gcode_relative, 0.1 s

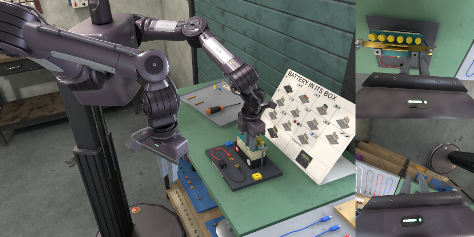R 355 -431 294, 0 1 -100, -87 50 1, 21. L 565 -67 125, 0 0 -100, 50 -86 0, 21. Base. Camera 531 -986 814, -21 83 -52, 98 19 -8

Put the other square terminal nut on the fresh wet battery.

G4 P0
